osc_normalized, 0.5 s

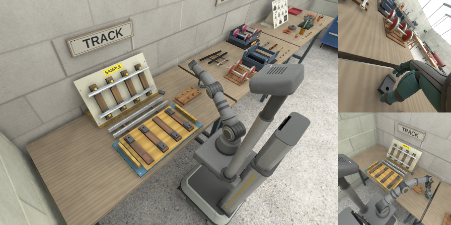R 498 -288 25, -1 -1 -100, -66 -75 2, 58, tips 13 4 105, 18 74 105, 3 75 105. Base. Camera -126 750 969, 46 -49 -74, -69 -72 4

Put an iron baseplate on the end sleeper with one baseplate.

[0.000, 0.004, -0.031, 0.000, 0.000, 0.000, -0.33, 0.000, 0.017, 0.000, 0.000, -0.020, 0.000, 0.000, -0.024, 0.000, 0.000, 0.000, 0.000]
